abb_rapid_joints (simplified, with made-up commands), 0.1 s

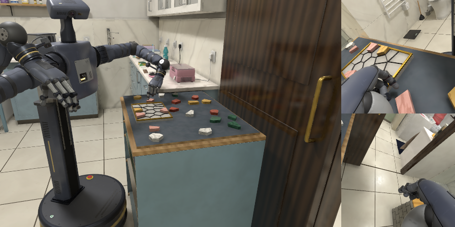R joints -28 75 71 115 87 -98 11, 367 -494 1099, 0 0 -100, 100 0 0, 96, tips 15 -12 123, 21 106 124, 4 106 125, -13 107 122, -28 104 102. L joints 105 79 -119 110 129 -70 -70, 364 304 891, -20 -2 -98, 2 100 -2, 39, tips 15 -10 124, 15 -83 125, 6 -44 74, -10 -40 66, -22 -39 60. Torso joints 640. Base. Camera 869 -1061 1334, -25 90 -36, 96 27 1
T_ROB_R: MoveAbsJ [-27.9,74.8,71.4,115.4,86.7,-97.9,11.1], v10, fine, tool0;
T_ROB_R: g_MoveTo 96.0;
T_ROB_R: Set_thumb [14.9,-12.0,123.1];
T_ROB_R: Set_index [21.1,105.6,124.2];
T_ROB_R: Set_middle [3.9,106.3,125.3];
T_ROB_R: Set_ring [-12.5,106.7,121.6];
T_ROB_R: Set_little [-28.2,104.4,102.2];
T_ROB_L: MoveAbsJ [105.3,78.9,-118.7,109.7,129.2,-70.2,-69.6], v10, fine, tool0;
T_ROB_L: g_MoveTo 38.9;
T_ROB_L: Set_thumb [14.7,-9.5,124.2];
T_ROB_L: Set_index [14.8,-83.3,125.4];
T_ROB_L: Set_middle [5.9,-43.6,74.0];
T_ROB_L: Set_ring [-10.0,-40.4,66.1];
T_ROB_L: Set_little [-21.6,-38.8,59.8];
Set_torso [639.6];
Set_base [0.0,0.0,0.0];

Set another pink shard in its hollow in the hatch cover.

T_ROB_R: MoveAbsJ [-27.9,74.9,71.4,115.3,86.7,-97.8,11.1], v10, fine, tool0;
T_ROB_L: MoveAbsJ [104.1,78.3,-119.0,109.2,129.0,-69.0,-70.2], v50, fine, tool0;
T_ROB_L: g_MoveTo 34.8;
T_ROB_L: Set_thumb [14.7,-14.5,124.2];
T_ROB_L: Set_index [14.8,-78.3,125.4];
T_ROB_L: Set_middle [6.5,-43.2,73.8];
T_ROB_L: Set_ring [-10.0,-40.5,66.2];
T_ROB_L: Set_little [-21.4,-38.7,59.7];
Set_base [0.1,0.0,0.0];
